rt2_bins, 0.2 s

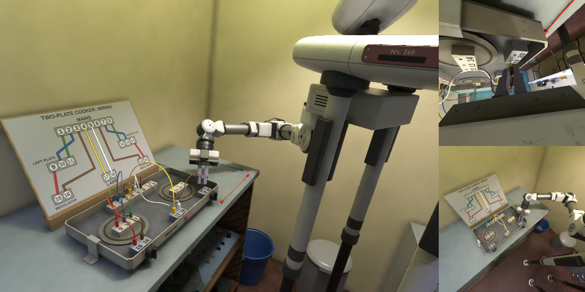R 479 285 82, -60 37 -71, -51 -86 -2, 10. Base. Camera -227 710 539, 77 -53 -35, -54 -84 9

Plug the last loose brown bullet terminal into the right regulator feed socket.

0 129 128 125 128 128 128 254 128 128 128
